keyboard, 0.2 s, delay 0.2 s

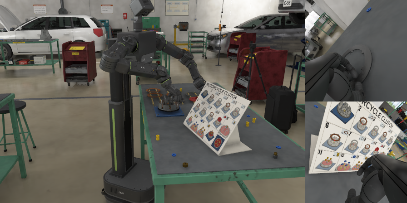R 132 496 1482, 0 100 1, 90 0 -43, 20, tips 14 17 90, 14 62 92, 5 37 62, -8 34 56, -18 33 50. L 435 658 1896, 1 100 0, -99 1 15, 5, tips 15 -26 91, 16 -49 92, 5 -38 53, -8 -36 47, -18 -35 43. Base. Camera 1504, 0 31 95, 100 0 0

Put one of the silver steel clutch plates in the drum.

L> x1 thumb 0 3 1 index 0 -3 2
